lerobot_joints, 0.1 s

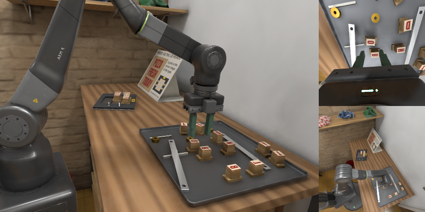R joints 18 35 80 0 65 86, 526 -215 85, 0 1 -100, 97 -23 -1, 43. Torso joints 444. Base. Camera 78 -677 365, 51 80 -31, 85 -52 5
{"j1.pos": 17.6, "j2.pos": 34.7, "j3.pos": 80.1, "j4.pos": 0.5, "j5.pos": 65.5, "j6.pos": 85.7, "grip.pos": 39, "t1.pos": 443.7, "forward.pos": 0.0, "left.pos": 0.0, "turn_left.pos": 0.0}

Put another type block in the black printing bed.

{"j1.pos": 20.0, "j2.pos": 35.9, "j3.pos": 78.2, "j4.pos": -0.1, "j5.pos": 65.8, "j6.pos": 85.3, "grip.pos": 39, "t1.pos": 443.7, "forward.pos": 0.0, "left.pos": 0.0, "turn_left.pos": 0.0}
